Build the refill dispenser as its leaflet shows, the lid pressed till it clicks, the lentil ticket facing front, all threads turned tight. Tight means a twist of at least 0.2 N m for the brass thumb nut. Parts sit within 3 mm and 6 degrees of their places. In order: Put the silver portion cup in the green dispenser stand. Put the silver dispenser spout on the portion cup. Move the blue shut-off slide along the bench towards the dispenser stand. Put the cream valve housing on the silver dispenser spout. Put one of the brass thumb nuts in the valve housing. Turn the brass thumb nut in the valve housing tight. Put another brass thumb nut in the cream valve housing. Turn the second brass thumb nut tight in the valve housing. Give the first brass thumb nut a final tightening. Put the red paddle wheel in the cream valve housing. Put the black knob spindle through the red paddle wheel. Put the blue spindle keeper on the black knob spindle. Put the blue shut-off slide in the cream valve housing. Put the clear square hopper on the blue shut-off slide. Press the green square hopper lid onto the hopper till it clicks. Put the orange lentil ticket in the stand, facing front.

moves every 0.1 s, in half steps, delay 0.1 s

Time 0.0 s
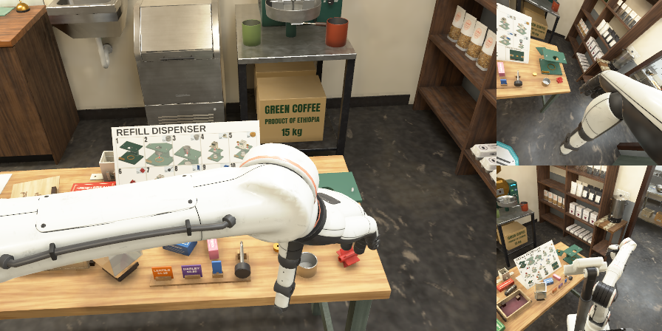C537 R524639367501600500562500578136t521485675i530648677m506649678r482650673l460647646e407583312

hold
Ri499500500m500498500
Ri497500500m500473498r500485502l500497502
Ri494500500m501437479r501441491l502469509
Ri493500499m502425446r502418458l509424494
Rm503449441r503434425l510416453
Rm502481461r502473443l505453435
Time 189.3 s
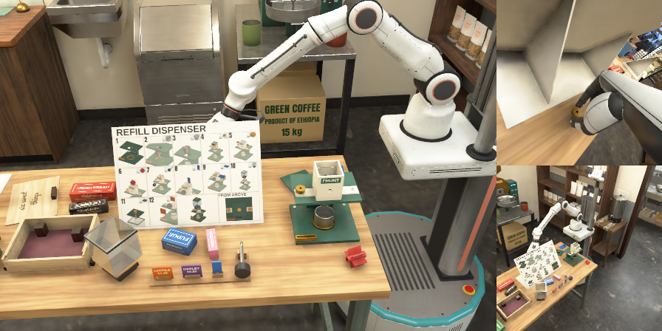C537 R468728544500600500419500442010t521544677i522589679m509562606r486557594l470555585e580610572

Rt500503499i500495498r500500499
Rt501507498i501491497m500500497r500500497l501500498
Rt501512496i502488496m500499495r500500496l501501496
Rt501513496m500500495r500500496
Rt501514496i502487496m500500495r500500496l501501496
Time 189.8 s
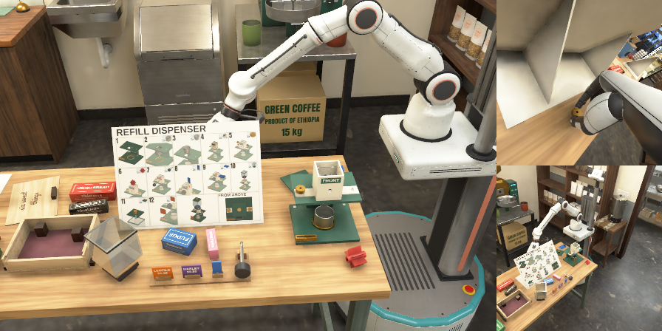C537 R468728544500600500419500442008t521545676i522587678m509562601r486557590l470556581e580610572

Rt501513497m500500496r500500496l501501497
Rm500500496r500501496l500501497
Rt502513497m500500496r500501496l500501497
R505496502m500500496r499501496l500501497
R511476506m500500496r499501496l500501497
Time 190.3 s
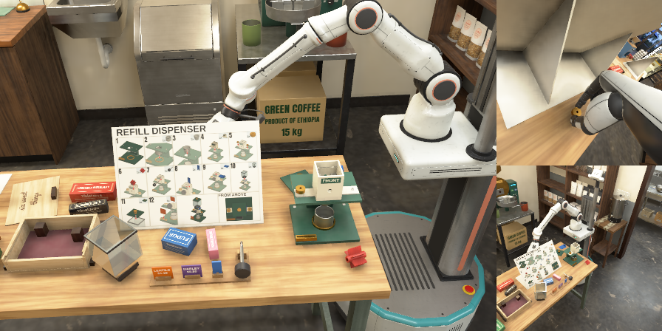C537 R468728544500600500419500442008t521545677i522586678m509563595r486558584l470558576e581609572

R520452515m500500496l500501497
R540440530m500501496r500502498
R560444543499498498500
R569446549r500502498l500500499
R570446551499500498500
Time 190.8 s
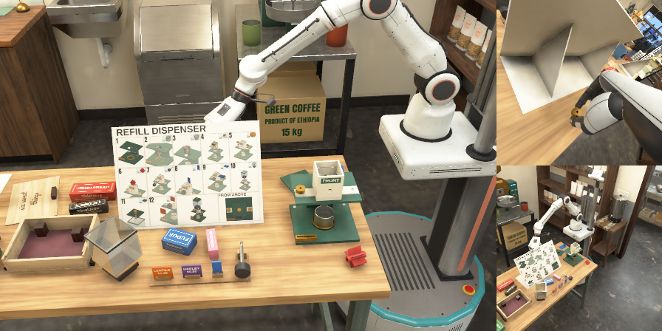C537 R480715552499600500419499441008t521545677i522586678m509564589r486560580l469559573e593597576

R576448548500502500500
R573448543502504504500
R542434520503514516500
R502420495505526531500
R472412478508534536500
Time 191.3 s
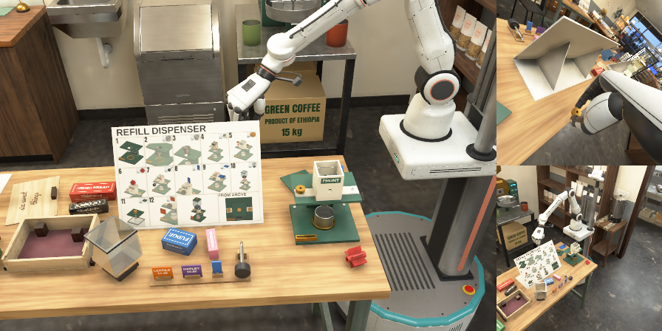C537 R492700560489599501415491448008t521545677i522586678m509564589r486561579l469559572e611586578

R458412476505536535500
R467432480504528527500
R481458487501518517500
R487468491500514513500
R489470492501512511500
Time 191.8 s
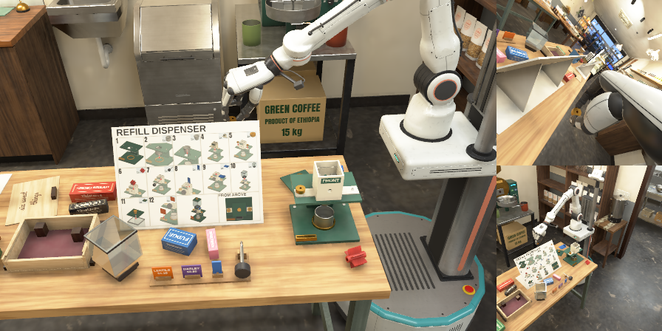C537 R483682555466594509409470470008t521545677i522586678m509564589r486561579l469559572e624582574

R492470493500512509500
R492470493500512509500
R491466491501514511500
R491446485499524516500
R493422477493538523500
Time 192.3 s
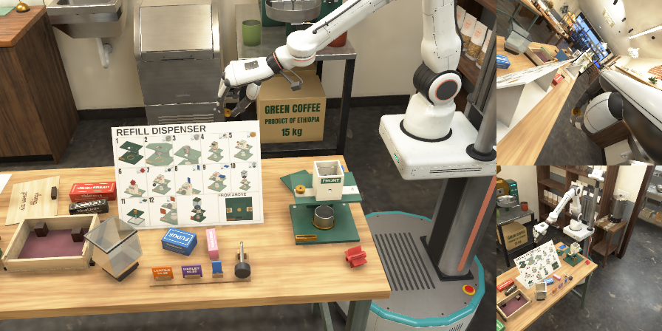C537 R480674553459590514409461483008t521545677i522586678m509564589r486561579l469559572e626581572

R506414471490548525500
R523422469489550523500
R541432465484550518500
R556448465480550514500
R572464460477550508500
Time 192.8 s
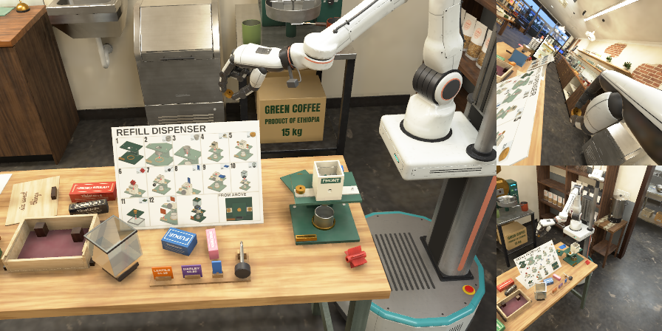C537 R485654545450583522421445527008t521545677i522586678m509564589r486561579l469559572e632580569

R584480454477550502500
R593494450477546498500
R596506451477542493500
R594514451478538490500
R593520450480534490500
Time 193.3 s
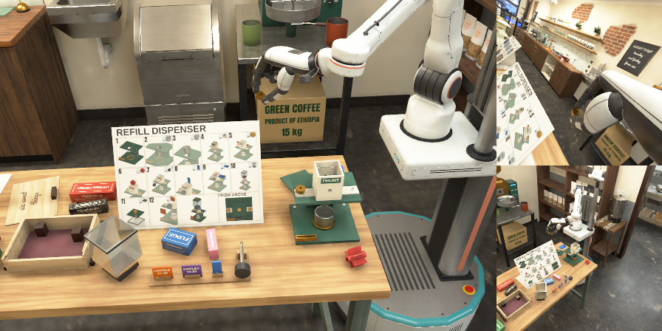C537 R512652531459589522445457571008t521545677i522586678m509564589r486561579l469559572e634581563

R594524447481532487500
R601528442480532485500
R604532438481532483500
R604534438483530482500
R597536439484526481500
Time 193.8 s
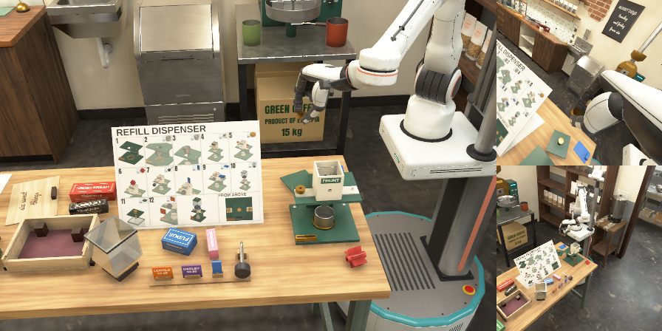C537 R541661514475596515465476591008t521545677i522586678m509564589r486561579l469559572e633582557

R588534443485524483500
R577534448488522484500
R566532456491518485500
R558534455491516486500
R552538456491516486500
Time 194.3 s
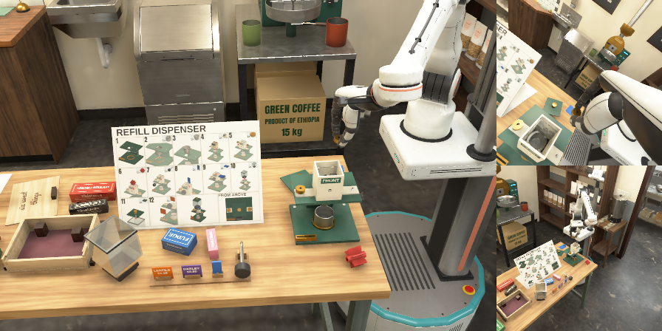C537 R560669501489599510479488597008t521545677i522586678m509564589r486561579l469559572e632584550

R543546455491516486500
R532552456490514489500
R517558461491512491500
R502560466490510493500
R491552476491506495500
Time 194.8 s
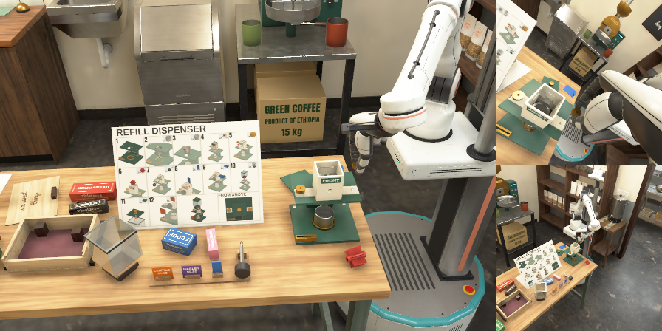C537 R570685488499600504492496600008t521545677i522586678m509564589r486561579l469559572e626590538

R486542484493504499500
R488526493494502501500t503513496
R493512499
R496502502
hold
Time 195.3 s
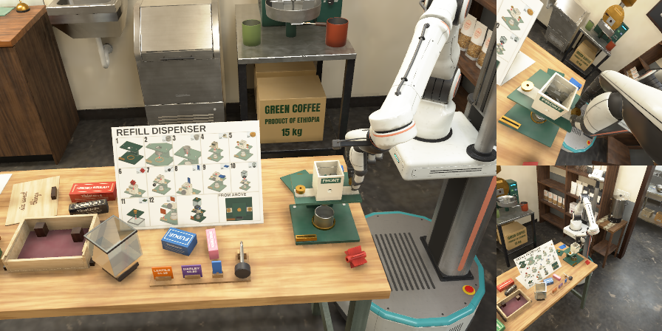C537 R568692485500600501494499600008t522546676i522586678m509564589r486561579l469559572e624592536

hold
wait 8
R501500502
R501504502
R503508501502500499500
R503508501
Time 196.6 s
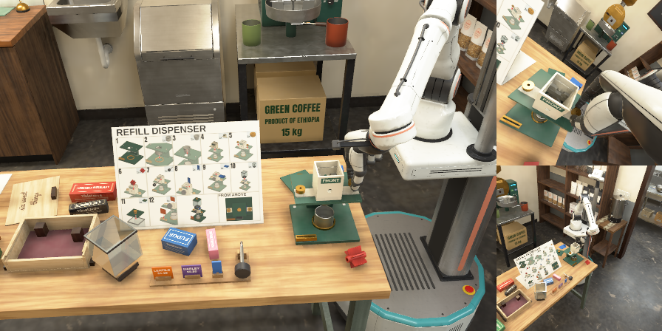C537 R568693485500600501494499600008t522546676i522586678m509564589r486561579l469559572e624592535

R503506501501500502500
R502506504t501513497
R501504502
R501504502
R502498504
